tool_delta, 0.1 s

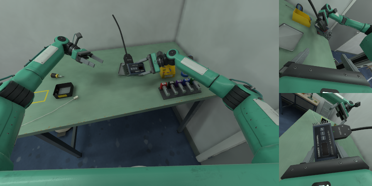R -3 450 571, -93 36 -4, -26 -60 76, 65. L -248 406 570, 89 38 -27, -10 -42 -90, 110. Camera 602, 0 77 64, 100 0 0

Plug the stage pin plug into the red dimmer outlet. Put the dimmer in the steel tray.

R487512503496492514490 L495499493502499498500
